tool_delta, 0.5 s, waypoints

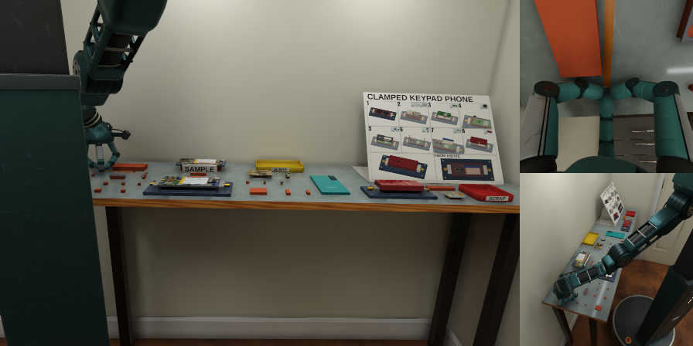R -499 297 1009, 0 100 0, -53 0 -85, 4, tips 0 -14 136, 13 7 136, -2 1 128. Base. Camera 296, 1 28 96, 100 -3 0

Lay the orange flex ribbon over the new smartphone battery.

R501501493500500500496t500509493i488493491m501500500 B500500500
